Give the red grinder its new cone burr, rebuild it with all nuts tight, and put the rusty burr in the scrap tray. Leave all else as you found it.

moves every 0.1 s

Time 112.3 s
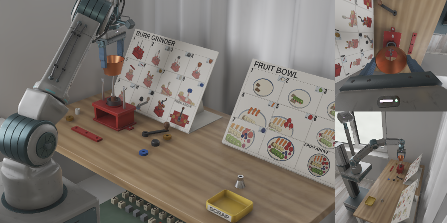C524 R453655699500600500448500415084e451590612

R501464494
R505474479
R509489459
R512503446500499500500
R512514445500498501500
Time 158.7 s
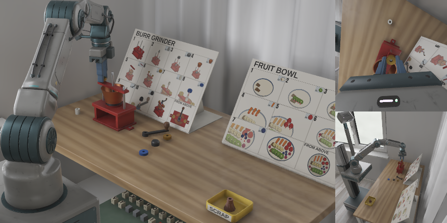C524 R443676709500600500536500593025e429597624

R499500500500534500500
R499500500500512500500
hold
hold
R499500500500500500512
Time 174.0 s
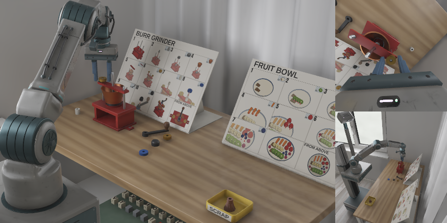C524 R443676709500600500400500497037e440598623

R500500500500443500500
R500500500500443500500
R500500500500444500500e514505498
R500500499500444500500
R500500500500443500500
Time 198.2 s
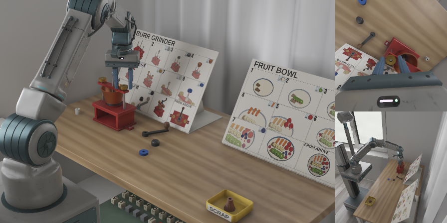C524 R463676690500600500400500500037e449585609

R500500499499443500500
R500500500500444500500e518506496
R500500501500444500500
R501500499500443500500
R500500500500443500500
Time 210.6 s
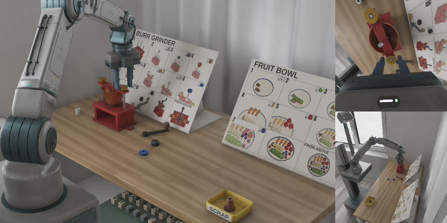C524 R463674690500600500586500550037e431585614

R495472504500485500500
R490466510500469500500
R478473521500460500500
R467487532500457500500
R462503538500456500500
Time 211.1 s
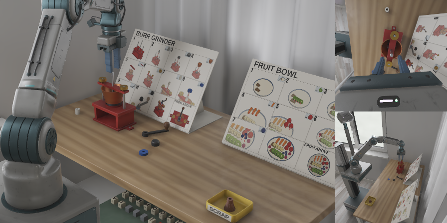C524 R452662701500600500539500592037e431586615

R464514536500455500500
R475522523500464500500
R489529511500477500500
R497526503501488500500
R500519500
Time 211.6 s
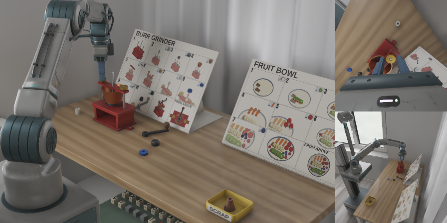C524 R442675709500600500492500600037e430596624

R500510499
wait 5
R501500500
hold
hold
hold
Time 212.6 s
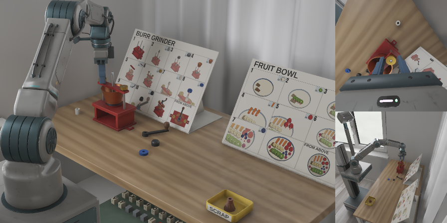C524 R443676709500600501492499600037e430597624

R500499500500500500463
hold
hold
hold
R500500500500503500500
R500500500500511500500
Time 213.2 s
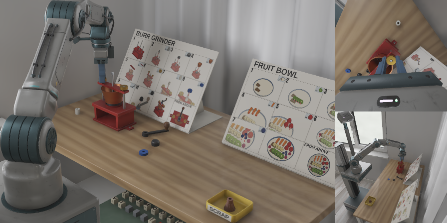C524 R443676709500600500494500600025e430597624

R500500500500518500500
R500500500500520500500
R500499500500521500500
R500499500500522500500
R500499500500519500500
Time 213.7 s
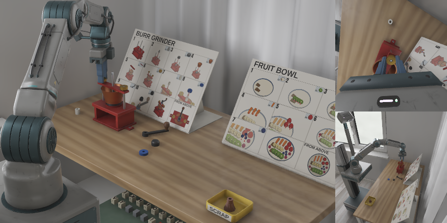C524 R443676709500600500528500596025e428597625

hold
hold
R500499500501503500512
hold
hold
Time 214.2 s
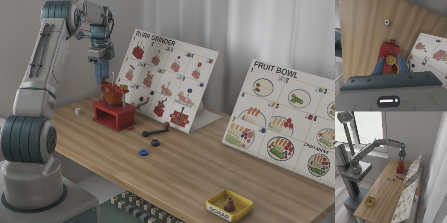C524 R443676709500600500536499593037e427596625

R500494500
R499486500500499500500
R492479502500493500500
R482477505499485500500
R469489510500476500500
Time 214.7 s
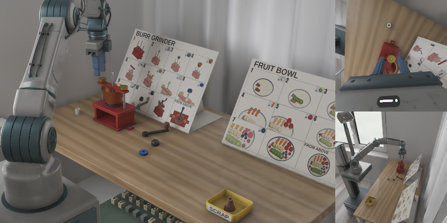C524 R439668710500600500526500597037e426596624

R459507514500469500500
R459525514500465500500
R466538511500464500500
R476546507500464500500
R483550505500466500500
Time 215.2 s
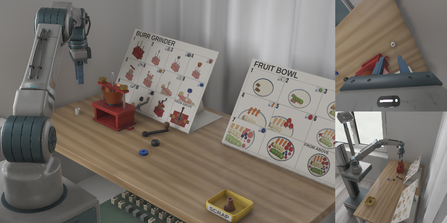C524 R420682716500600500463500593037e421604630

R490548503500471500500
R496542502500476500500
R498530501501482500500
R499520500501489500500
R500512499500494500500
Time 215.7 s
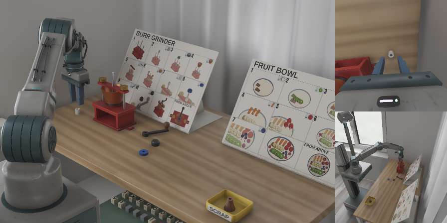C524 R417702717500600500429500571037e421613634

R501507500500496500500
R500503500
hold
hold
hold
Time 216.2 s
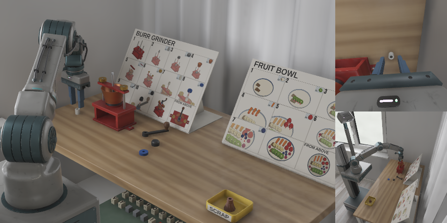C524 R417704717500600500427500568037e422614635

R500507500500500500497
R500514500
R500517500
R500514500
R500508500
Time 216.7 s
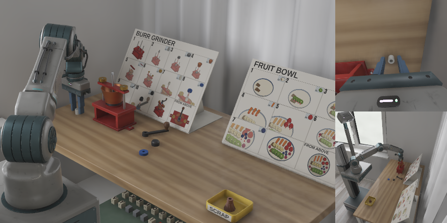C524 R417711717500600500427500568034e422617636

hold
hold
hold
R500500499500500500476
hold
hold
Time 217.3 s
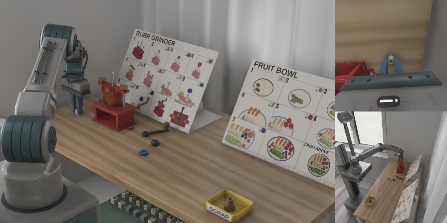C524 R417711717500600500427500568016e422617636

hold
R500495500
R500486500500499500490
R501474500500498500500
R502461499500496500500
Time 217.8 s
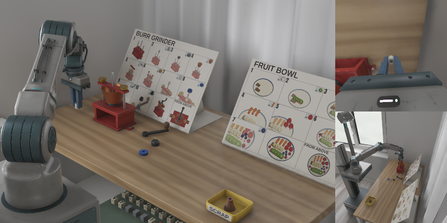C524 R417703717500600500425500566015e422614635

R504452497500494500500
R507447496499493500500
R512446494499492500500
R516446492500491500500
R521449489500491500500
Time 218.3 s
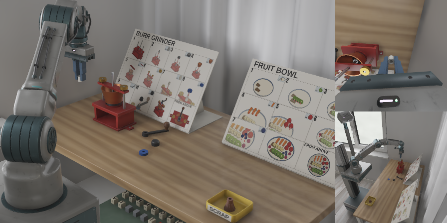C524 R423674714500600501416500554015e424601628

R527453486499491500500
R534460483499491500500
R540467480500491500500
R542476479500492500500
R540485480500493500500
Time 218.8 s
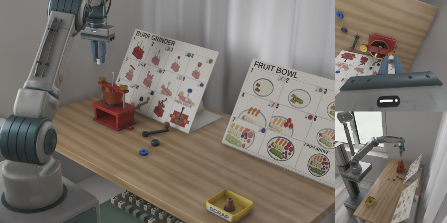C524 R443656704500600500408500540015e434589618

R533493483499495500500
R524497488499497500500
R514499493500498500500
R508500496
R504499498
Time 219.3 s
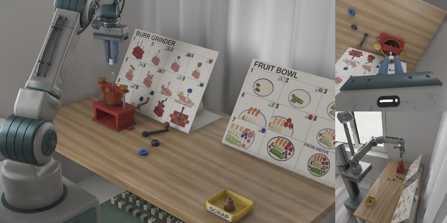C524 R453655699500600500407500536015e439586613

hold
hold
hold
R500506499
R500513499500499500500e504502500
R500516500e505503501
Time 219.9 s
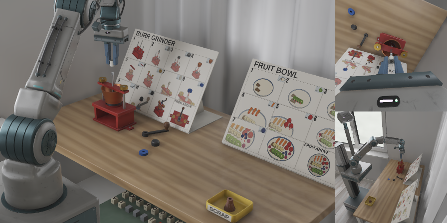C524 R453658699500600500406500535015e440586613

R500515500500500500500
R499512499
R500509499
R500505500
hold
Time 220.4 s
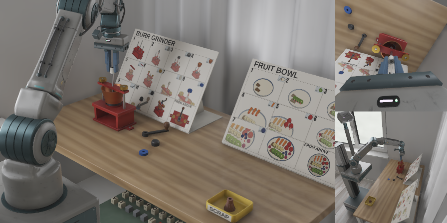C524 R453664699500600500406500535015e441587614

hold
hold
R500507500
R500516500
R500523500
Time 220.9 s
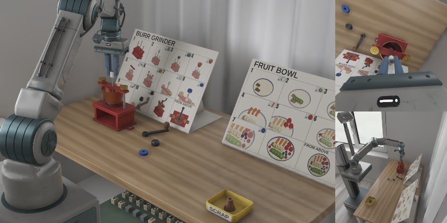C524 R453668699500600500406500535015e441588615

R500525500
R500520499
R500513499
R501505500
hold
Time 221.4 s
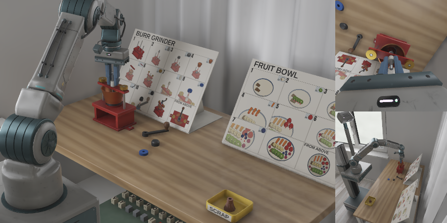C524 R453676699500600500406500535015e442590616

hold
hold
R500500500500500500526
hold
hold
hold
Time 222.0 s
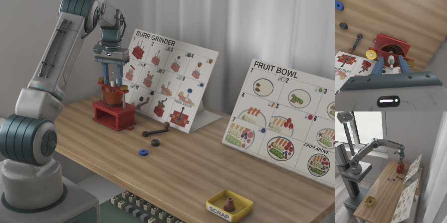C524 R453676699500600500406500535041e442590616

R500495500
R500485500
R500471498
R501457497500501500500
R507459485500502500500
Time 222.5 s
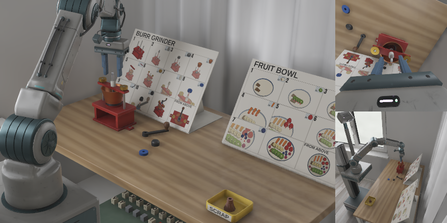C524 R453664699500600500407500536041e441587614

R517475465500502500500
R524491449500502500500
R526498444500502500500
R525504445499502500500
R525510446499502500500
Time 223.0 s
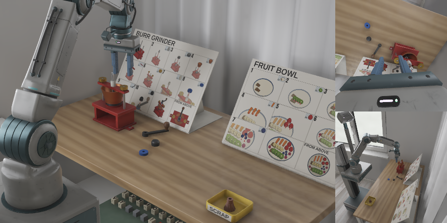C524 R465658674500600500408500539041e442572594

R525517448500502500500
R523523450500502500500
R521532455499502500500
R519541461499502500500
R515548468500503500500
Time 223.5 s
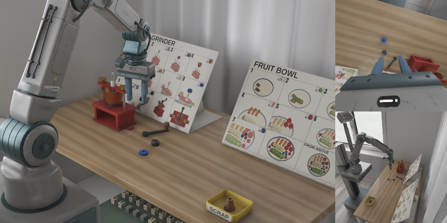C524 R478674649500600500410500543041e444567583

R511553475
R508554482500502500500
R506553489499502500500
R503544494
R501532497500501500500
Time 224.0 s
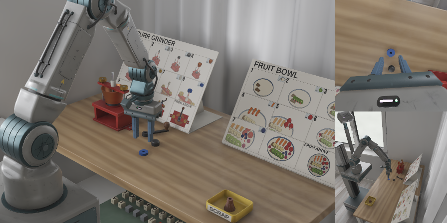C524 R482701640500600499411500546041e454575591

R501519499
R500510500
R500505500
hold
R500500500
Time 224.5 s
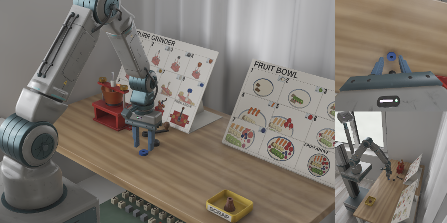C524 R482707640500600500412500547041e457578594

hold
hold
R500504500
R500509500
R500511500
R499510500
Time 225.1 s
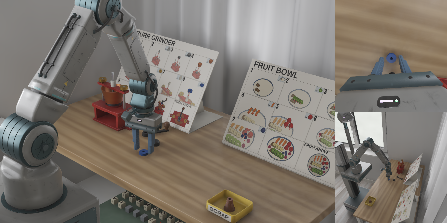C524 R482710640500600500412500547041e458580595

R500506500
R500502500
hold
hold
R500500500500500500479
hold
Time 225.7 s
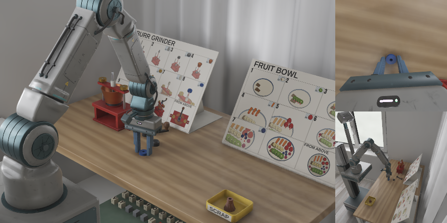C524 R482712640500600500412500547027e458580596

hold
hold
R500494500
R500484500
R499470501500499499490
